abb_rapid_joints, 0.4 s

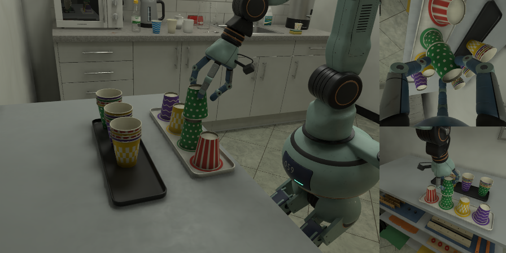R joints 8 -13 125 3 34 -4, 397 -51 1021, 41 -5 -91, 91 -9 41, 54, tips 0 -35 147, 31 17 147, -30 17 146. Torso joints 181. Base. Camera 756 667 1306, -37 -82 -44, -92 38 7
MoveAbsJ [7.9,-13.2,124.6,3.2,33.7,-3.7], vmax, fine, tool0;
g_MoveTo 54.2;
Set_thumb [0.0,-34.9,146.8];
Set_index [31.2,17.2,146.6];
Set_middle [-30.4,17.1,146.2];
Set_torso [180.6];
Set_base [0.0,0.0,0.0];

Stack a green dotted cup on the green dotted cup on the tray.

MoveAbsJ [7.4,-10.8,128.9,3.6,25.7,-3.9], vmax, fine, tool0;
g_MoveTo 39.5;
Set_index [25.3,16.5,145.6];
Set_middle [-26.4,17.1,146.2];
Set_base [-0.1,-0.1,0.0];
